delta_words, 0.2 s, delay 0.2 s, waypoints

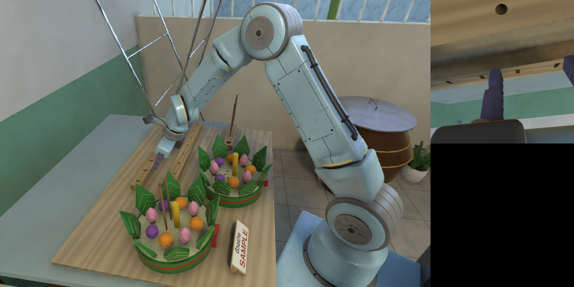R -172 489 658, -44 90 7, -16 0 -99, 61. Base. Camera 547, 0 56 83, 100 -1 0

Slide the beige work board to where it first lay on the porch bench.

R left 3 down 29 away 1 tipaway 0 close 1 B500500500
